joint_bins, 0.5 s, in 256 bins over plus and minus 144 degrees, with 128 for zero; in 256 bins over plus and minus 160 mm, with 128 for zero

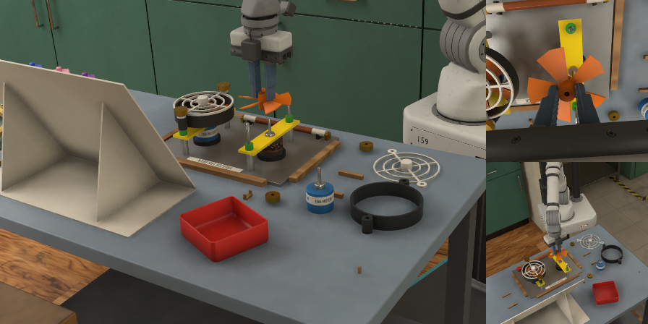R joints 20 17 105 0 58 -33, 520 -165 140, 1 -1 -100, -24 97 -1, 21. Torso joints 433. Base. Camera 1481 894 699, -58 -68 -44, -74 67 -7

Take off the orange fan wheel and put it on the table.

137 131 118 128 134 119 0 128 128 128 128
